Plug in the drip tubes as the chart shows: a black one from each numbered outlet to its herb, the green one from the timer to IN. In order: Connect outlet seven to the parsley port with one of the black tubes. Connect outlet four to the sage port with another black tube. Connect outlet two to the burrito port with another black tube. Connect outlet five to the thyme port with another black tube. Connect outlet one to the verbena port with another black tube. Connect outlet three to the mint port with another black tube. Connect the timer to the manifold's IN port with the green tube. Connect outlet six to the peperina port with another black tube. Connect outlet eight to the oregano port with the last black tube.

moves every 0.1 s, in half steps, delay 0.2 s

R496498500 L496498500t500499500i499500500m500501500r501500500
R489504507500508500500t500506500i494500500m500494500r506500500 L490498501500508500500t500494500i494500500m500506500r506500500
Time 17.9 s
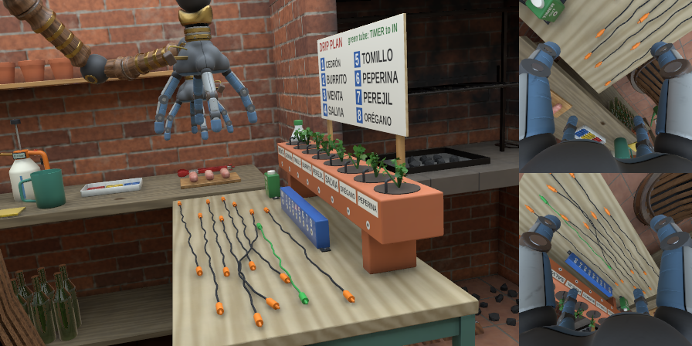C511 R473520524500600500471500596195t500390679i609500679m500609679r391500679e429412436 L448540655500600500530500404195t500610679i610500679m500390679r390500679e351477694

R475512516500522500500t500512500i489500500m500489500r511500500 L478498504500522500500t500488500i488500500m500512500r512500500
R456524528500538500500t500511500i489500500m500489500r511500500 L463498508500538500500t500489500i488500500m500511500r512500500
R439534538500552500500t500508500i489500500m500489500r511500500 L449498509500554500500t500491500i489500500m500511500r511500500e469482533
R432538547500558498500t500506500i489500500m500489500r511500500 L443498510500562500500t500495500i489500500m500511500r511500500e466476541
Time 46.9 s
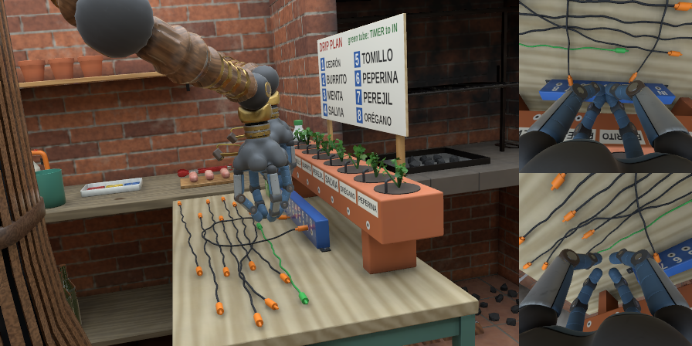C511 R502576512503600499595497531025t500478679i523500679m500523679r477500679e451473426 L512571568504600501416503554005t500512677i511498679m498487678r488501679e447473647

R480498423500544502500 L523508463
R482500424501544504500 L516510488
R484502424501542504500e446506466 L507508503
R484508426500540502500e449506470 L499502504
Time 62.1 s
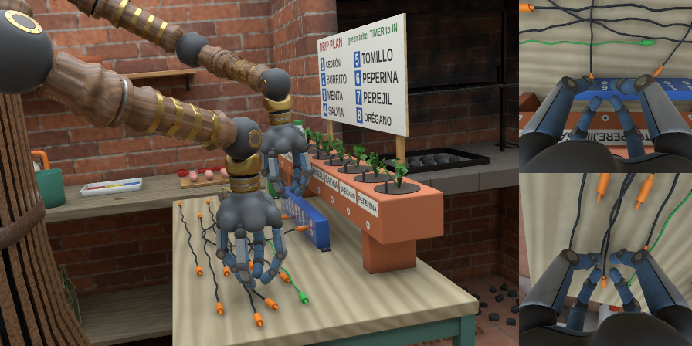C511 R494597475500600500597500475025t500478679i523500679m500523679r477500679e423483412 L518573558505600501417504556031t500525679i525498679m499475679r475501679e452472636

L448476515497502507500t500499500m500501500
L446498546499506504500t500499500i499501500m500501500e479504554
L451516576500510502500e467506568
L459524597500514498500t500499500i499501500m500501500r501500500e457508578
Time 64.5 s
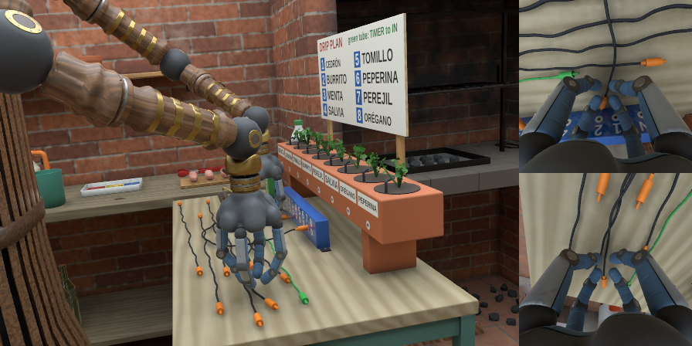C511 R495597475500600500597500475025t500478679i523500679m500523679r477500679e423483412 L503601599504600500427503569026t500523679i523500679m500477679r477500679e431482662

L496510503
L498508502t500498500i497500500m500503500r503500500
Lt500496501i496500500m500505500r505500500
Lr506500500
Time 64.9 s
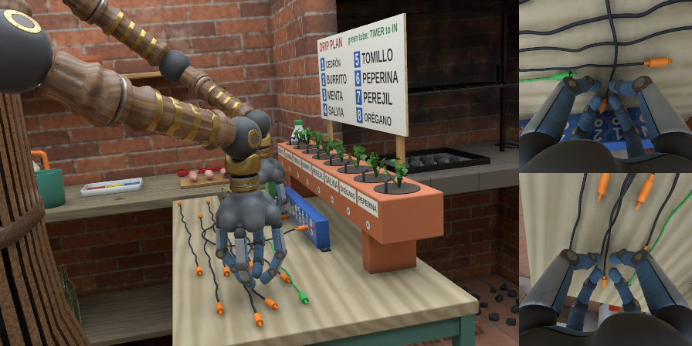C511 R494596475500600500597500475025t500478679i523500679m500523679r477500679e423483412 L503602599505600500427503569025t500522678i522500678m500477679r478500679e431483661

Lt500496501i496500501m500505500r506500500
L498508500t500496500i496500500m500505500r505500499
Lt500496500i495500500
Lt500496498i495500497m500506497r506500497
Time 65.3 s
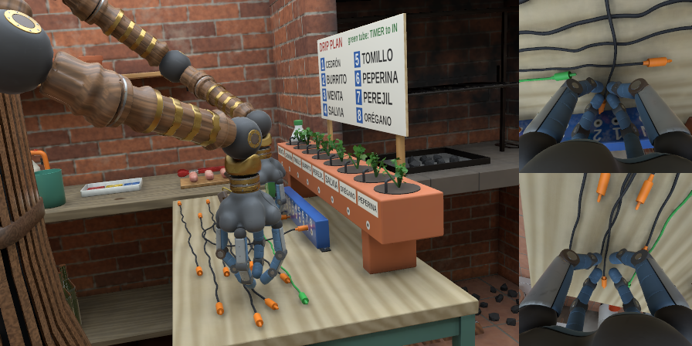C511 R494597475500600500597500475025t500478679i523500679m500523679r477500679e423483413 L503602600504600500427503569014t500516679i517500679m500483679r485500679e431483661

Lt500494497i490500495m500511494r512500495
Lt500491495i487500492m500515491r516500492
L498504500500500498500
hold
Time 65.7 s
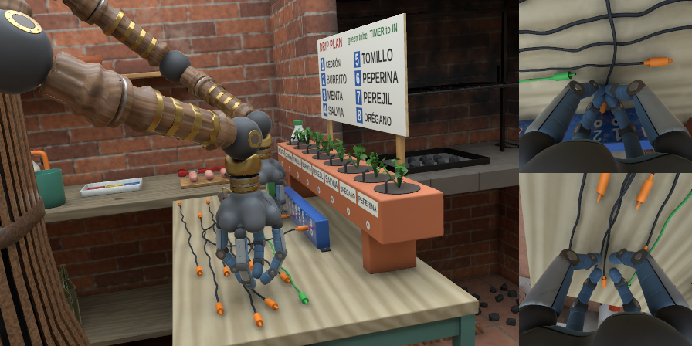C511 R494597475500600500597500475025t500478679i523500679m500523679r477500679e423483412 L503603600505600500427503569005t500512677i511500676m501487677r490501678e431483661

L496504499
hold
Li492500496
hold
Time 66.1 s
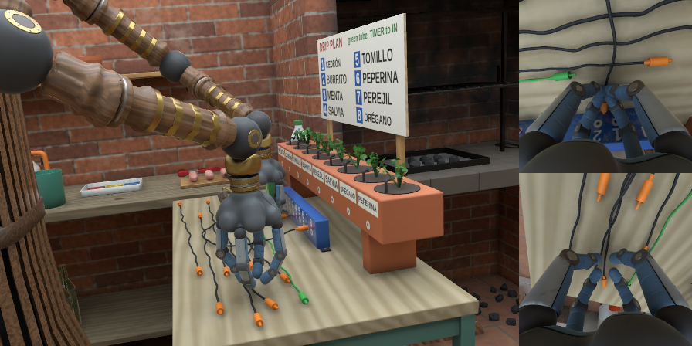C511 R494596475500600500597500475025t500478679i523500679m500523679r477500679e423483412 L503603600505600501427503569004t500511677i509500675m501487677r490500677e431483661

Lt500493496i491500495m499514492r513500492
L498500498t500492496i490500494m499515491r515499491
L496494499
L494480499t500491495e506488507
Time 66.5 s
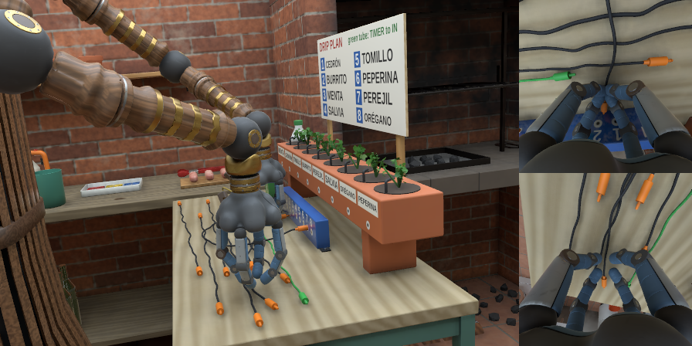C511 R494597475500600500597500475025t500478679i523500679m500523679r477500679e423483412 L504603600505600500428503569004t500511677i509500675m501487677r490501677e431483661

L494462499i489500494m499516491
L495440495500498502500
L498426492499496504500i489500493
L503416487499496506500t500501501i504500503m499498501r497500501e522464510
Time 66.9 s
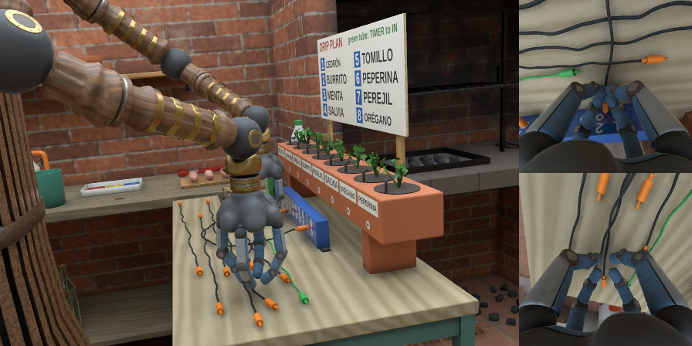C511 R494597475500600500597500475025t500478679i523500679m500523679r477500679e423483412 L503595599505600501427503568004t500512677i509500676m501488678r490500678e432479665

L508416480499496506500t500498501i501500503e529462502
L512428461499492504500t500497501e534472485
L516446441500490502500t500495500i497500501
L522464420500488500500t500494499i495501500
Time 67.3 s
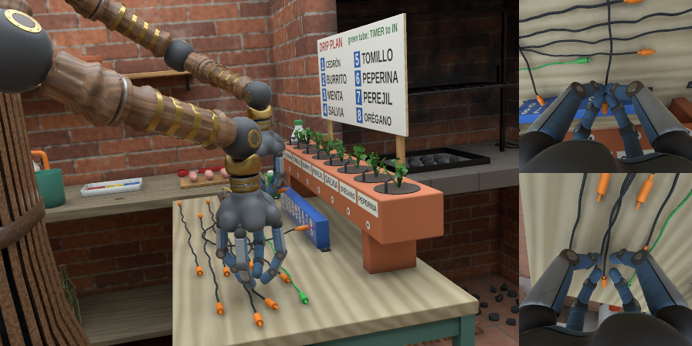C511 R494597475500600500597500475025t500478679i523500679m500523679r477500679e423483412 L505578593502600500424502565007t500512679i511499679m500485679r487500679e436472666

L526478402500484498500t500493499i494501501
L516490429502488498500i493501501e534500440
L502496473t500493496i492501495m501506497r506500497
L498498502i492502493m501508497r507501497
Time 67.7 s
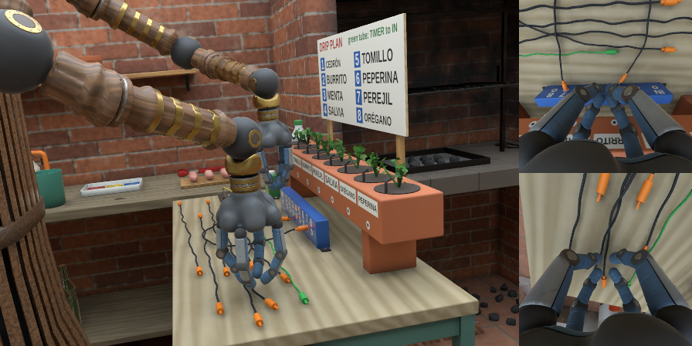C511 R494597475500600500597500475025t500478679i523500679m500523679r477500679e423483412 L510573575502600501418501557006t500510681i510498682m499485679r486499679e445472653

L497498507t500493496i492502494
Li493501495r506501498
Lt500494497
hold
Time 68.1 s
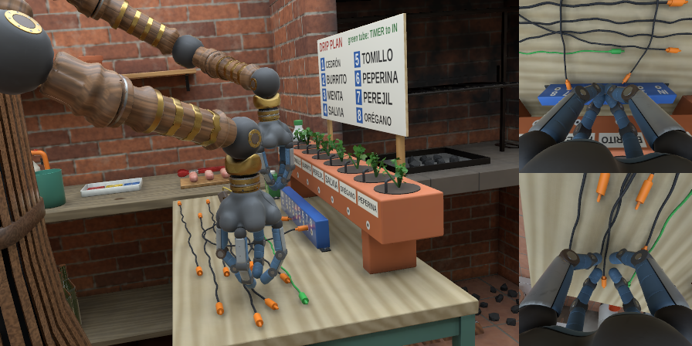C511 R494596475500600500597500475025t500478679i523500679m500523679r477500679e423483412 L510572576503600501418502557003t500510680i510498681m499487679r488499679e445472653

L496498503500502500500i493501496m501505497
L487502517500508500500t500499497i498501497m500502498r501500498
L478504533500518500500t500510499i507501498m500495499r494500499
L466508552498528502500t500514500i513501499m500491500r489500500
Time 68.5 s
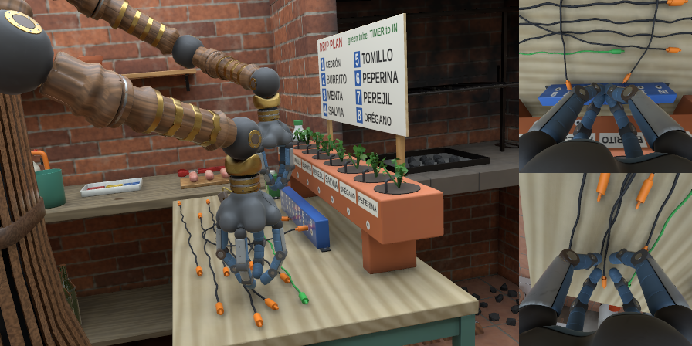C511 R494597475500600500597500475025t500478679i523500679m500523679r477500679e422483412 L509573577503600501420501560004t500510680i510498680m499486679r488499679e444472654

L458512564499538504500t500512500i513500500e474490552
L455518569500540502500i509500501e474488552
L458524564500534502500t500501499e475492544
R498498500 L464544551501522504500m501499500
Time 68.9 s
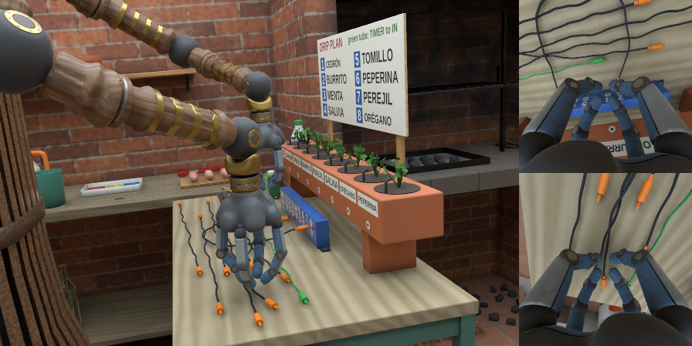C511 R494596475500600500597500475025t500478679i523500679m500523679r477500679e422483412 L501576589502600500438501578026t500524679i523499679m499478679r478499679e438470666

L472560541500512502500i500501500
L476570532t500499500i499501500r500501500
L481568525i499501500
L487552515e493520487
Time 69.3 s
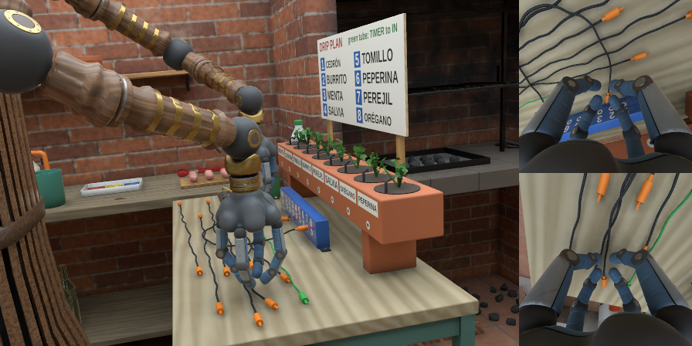C511 R494596475500600500597500475025t500478679i523500679m500523679r477500679e422483412 L495588599500600500447500585026t500523679i524499679m500477679r477500679e432474670

L491532508
L496512503
L496504501500500500500
hold
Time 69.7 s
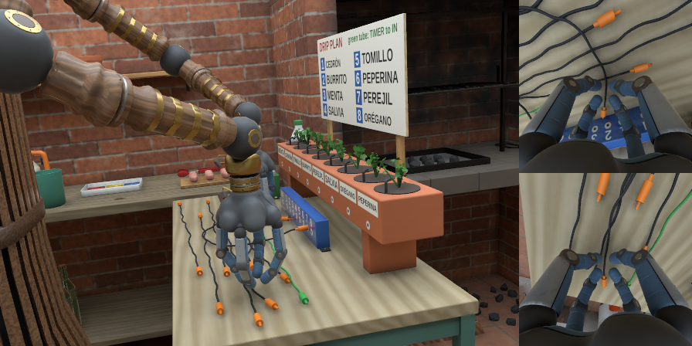C511 R494596475500600500597500475025t500478679i523500679m500523679r477500679e423483412 L493596600500600500447500585025t500523679i523500679m500477679r477500679e430477669

hold
L510500500
L524504497
L529510494
L531514493
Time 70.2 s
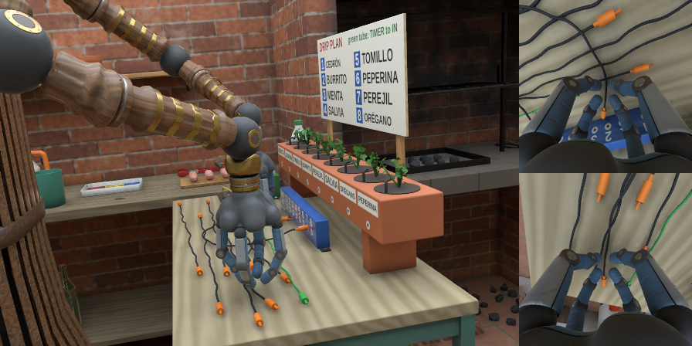C511 R494596475500600500597500475025t500478679i523500679m500523679r477500679e423483412 L495597600500600500447500585025t500523679i523500679m500477679r477500679e432478666

L520518496
L506520499
L496518503
L496512503
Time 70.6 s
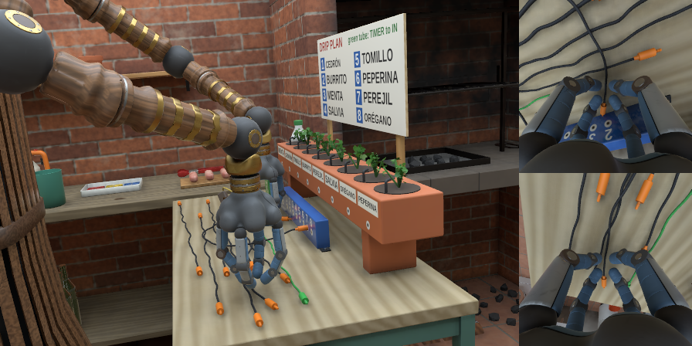C511 R495597475500600500597500475025t500478679i523500679m500523679r477500679e423483412 L501601599499600500447500585025t500523679i523500679m500477679r477500679e434480661

hold
Lt500495500i495500500m500504500r505500500
hold
Lt500495500i495500500m500505500r505500500
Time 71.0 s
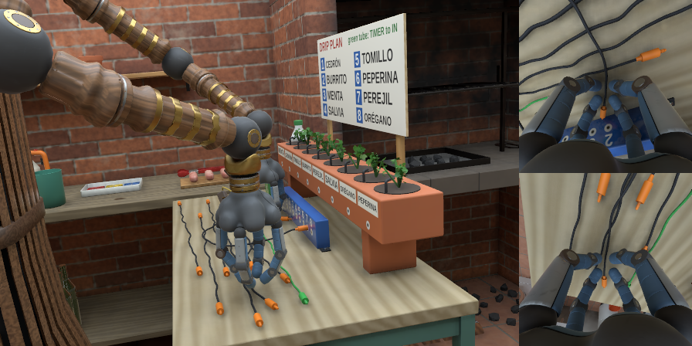C511 R494596475500600500597500475025t500478679i523500679m500523679r477500679e423483412 L501602599500600500447500585025t500522679i523500679m500477679r478500679e434480660

Lt500495500i495500500m500505500r505500500
Li496500500m500505500r504500500
L496506501t500499499i497500499m500502499r503500499
Lt500495497i492500496m500508496r508500496
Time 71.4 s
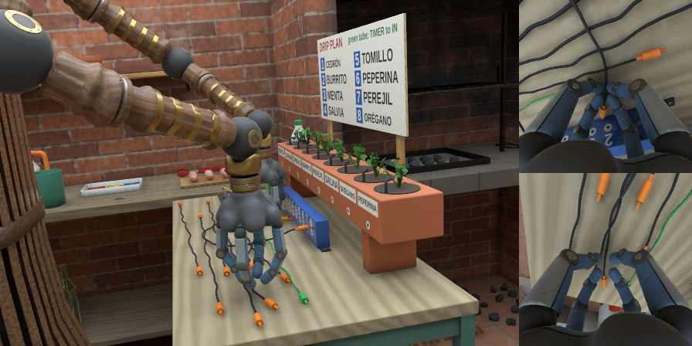C511 R494596475500600500597500475025t500478679i523500679m500523679r477500679e423483412 L501602599500600500447500585012t500515679i516500679m500483679r484500679e434480660

Lt500491496i487500493m500513493r513500493
Lt500491496i487500493m500514493r514500493
Lr512499493
L494502499500498500500t500494496
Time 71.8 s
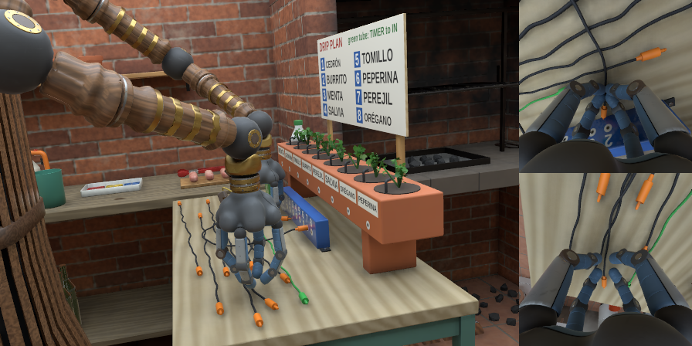C511 R494596475500600500597500475025t500478679i523500679m500523679r477500679e423483412 L501603599500600500447500585003t500511677i511500676m501488677r489501677e434481660

L493502495500492500500
L492502489500484500500e502504491
L488500484498478500500
L488500480498474500500
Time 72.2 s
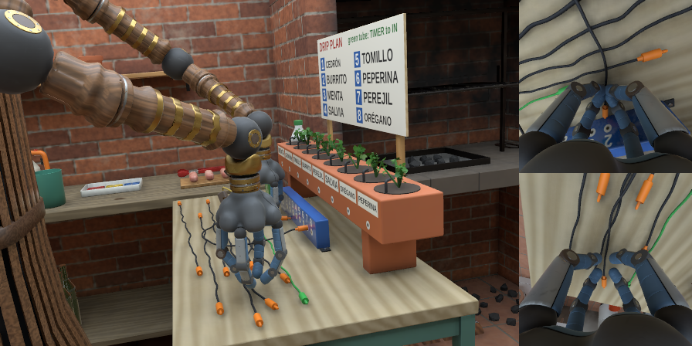C511 R494596475500600500597500475025t500478679i523500679m500523679r477500679e423483412 L501603598500600500443500582002t500511677i510500676m501488677r489501677e434481660

L488500480500472500500
L488500484500474500500
L491500488500480500500
L492498491500488500500t500495497i492500495m499509494r510499494
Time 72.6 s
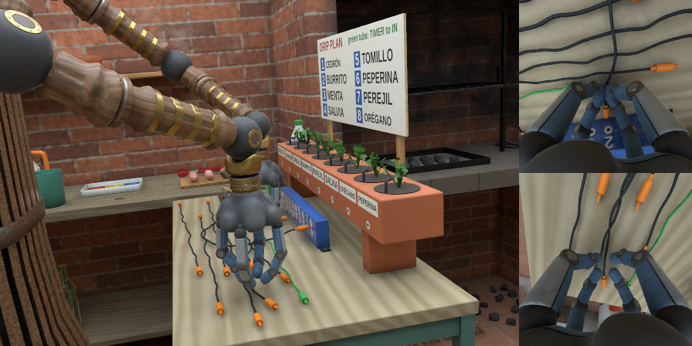C511 R494596475500600500597500475025t500478679i523500679m500523679r477500679e423483412 L499603594500600500428500570003t500511677i510500676m501488677r489501677e432484659

L495498497t500501500i500500499m499502498r502499498
L498496500t500508502i508500502m499493501r493499501
Lt500511502i511500503m498490502r490499502
Lt500510502i510500503m498490502r490498502
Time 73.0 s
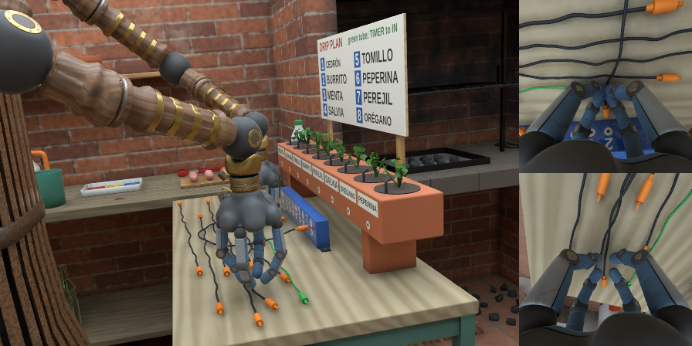C511 R494596475500600500597500475025t500478679i523500679m500523679r477500679e423483412 L498603593500600500423500564004t500512677i511500676m502487677r488502677e432485658

Lt500505500i506500501m499495501r494499501
L498500502t500502501
hold
hold
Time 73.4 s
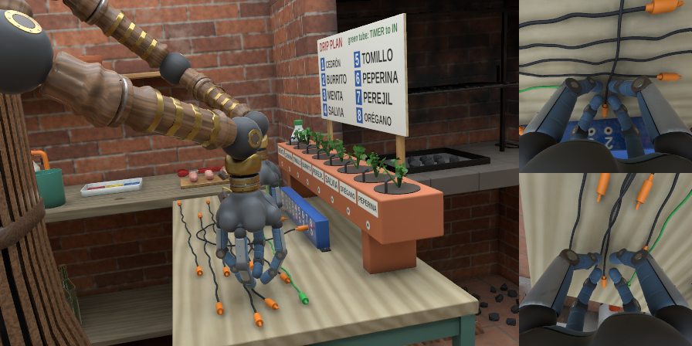C511 R494596475500600500597500475025t500478679i523500679m500523679r477500679e423483412 L498602593500600500423500564024t500522678i521500679m500478679r478500679e432485658

hold
hold
hold
hold
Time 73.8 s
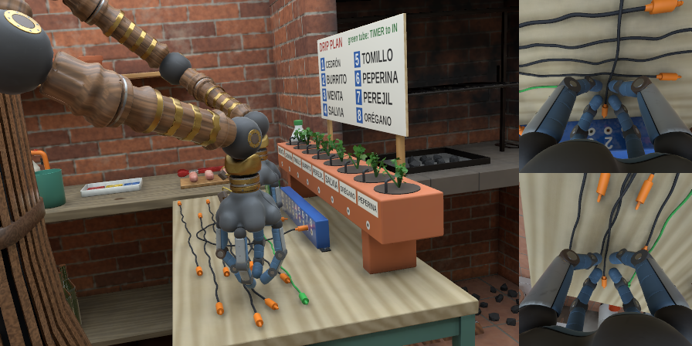C511 R494596475500600500597500475025t500478679i523500679m500523679r477500679e423483412 L498602593500600500423500564023t500522679i522500679m500478679r478500679e432485658

hold
L504500501500502498500t500502500i501500500m500499500
L511500502500506498500
L515500505500508500500
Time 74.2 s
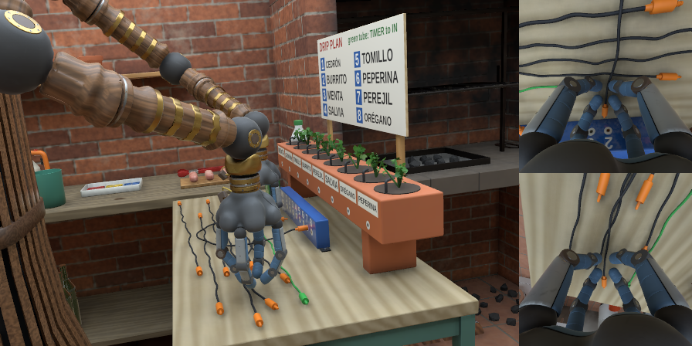C511 R494596475500600500597500475025t500478679i523500679m500523679r477500679e423483412 L498602593500600500423500564024t500522679i522500679m500478679r478500679e432484658

L518500506500510500500
L513502503
L505504503
L498506502500502498500
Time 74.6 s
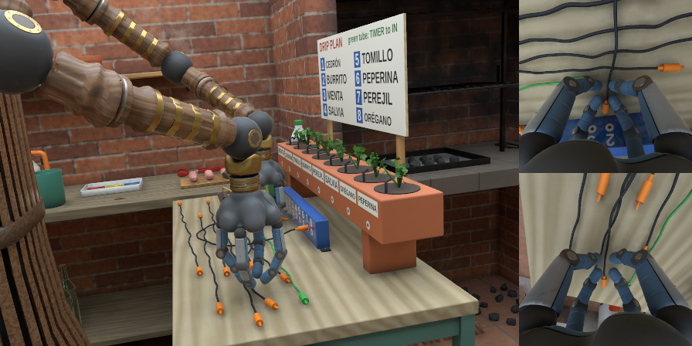C511 R494596475500600500597500475025t500478679i523500679m500523679r477500679e423483412 L502603593500600500428500569026t500523679i522500678m500477678r478500678e434483656

Lr499500501e505498495
Lt500495501i496500501m500504501r504500501
Lt500491501
Lt500495500i496500500m500504500r505500500
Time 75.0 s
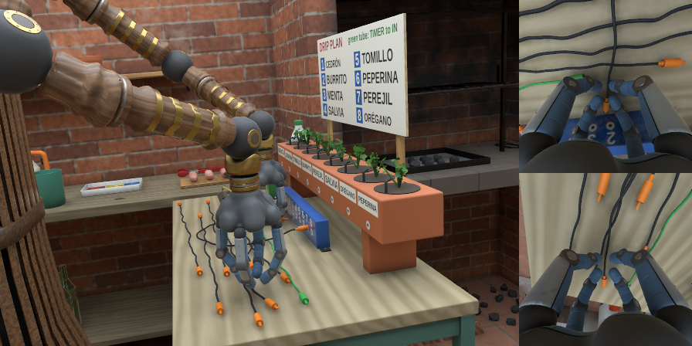C511 R494596475500600500597500475025t500478679i523500679m500523679r477500679e423483412 L502603593500600500428500570025t500523678i522500678m500478678r478500678e435483656

Lt500495500i494500500m500506500r506500500
Lt500497498i496500498m500504498r504500498
L496506501t500493497i492500496m500509496r508500496
Lt500490494i487500492m500514492r513500492
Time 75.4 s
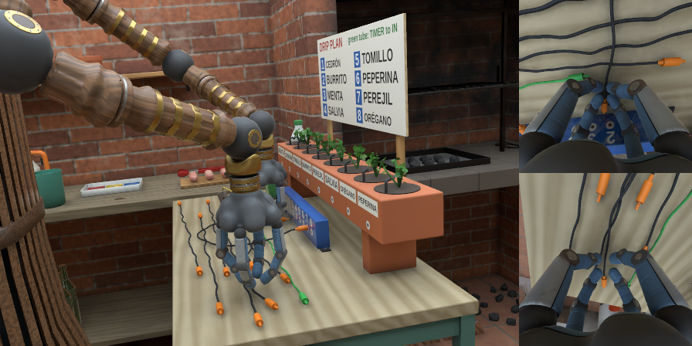C511 R494596475500600500597500475025t500478679i523500679m500523679r477500679e423483412 L503602594500600500428500570012t500515679i517500679m500483679r484500679e435483656

Lt500490495i486500492m500514492r514500492
Li487500493m500513493
Lr512500493
hold
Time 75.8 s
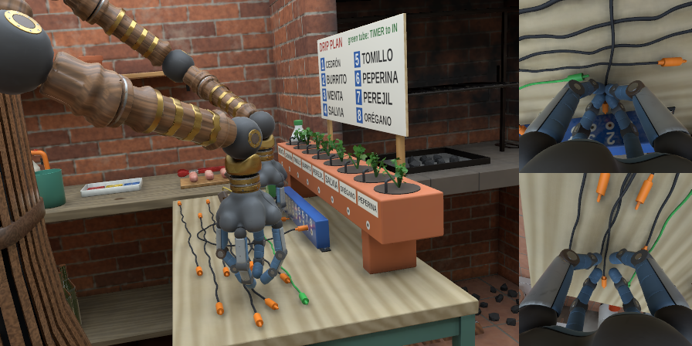C511 R494596475500600500597500475025t500478679i523500679m500523679r477500679e423483412 L503603594500600500428500570006t500512677i514501677m500486677r487500677e435483656

hold
L496498499t500485491i478499486m500522486r522500486
L494492499t500477484i466499475m500534475r533500475
L494474499i467499475m500533475
L494452499t500483489i475499483m500525483r525500483
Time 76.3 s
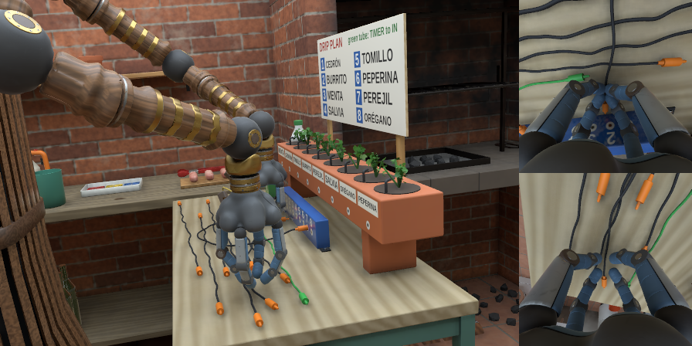C511 R494596475500600500597500475025t500478679i523500679m500523679r477500679e423483412 L502602593500600500428500570004t500511677i513501677m500487677r488500677e435483657

L495432495500498500500t500489493i484499490m500517490r516500490
L500418490500496500500t500487492i481499488m500519488r519500488e516466519
L505412483500496502500t500484489i477499484m500523484r523500484e523460512
L511414473500494502500t500481487i473499481m499527481r527500481e527466501
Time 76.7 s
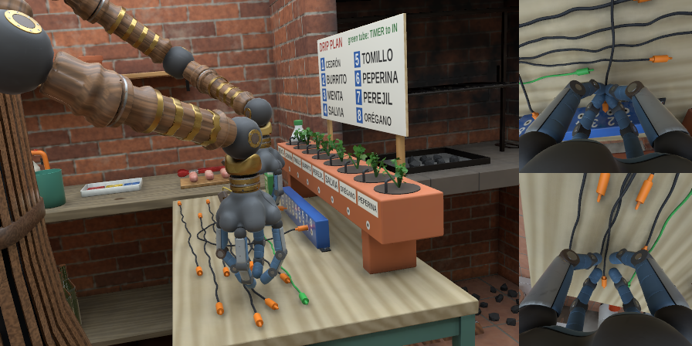C511 R494596475500600500597500475025t500478679i523500679m500523679r477500679e422483412 L502588592501600500427501569004t500511677i513501677m501487677r488500677e435477662

L519434447500490500500t500478485i470499477m499530477r530500477e533480473
L528458420499488496500t500476483i467499474m499534474r533500474e543490442
L534474401501486494500t500475482i465499472m499535472r534500472e548496418
L537480396501486494500m499535473r534500473e546498409
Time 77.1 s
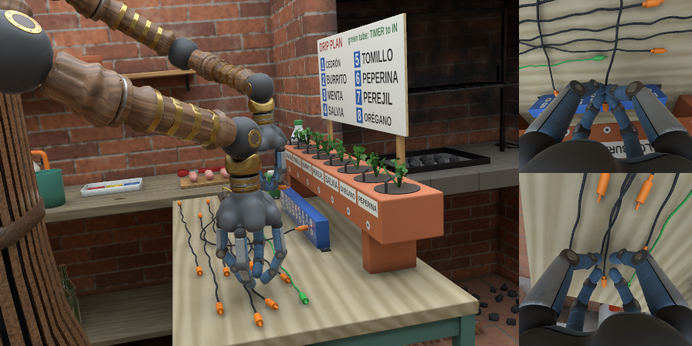C511 R494596475500600500597500475025t500478679i523500679m500523679r477500679e423483412 L507574581502600500423501563004t500511677i512501677m501488677r489500676e442472658

L537490406501488494500e540498408
L535498425501492494500e532498418
L528506457499496496500m499534473e519500443
L518510486
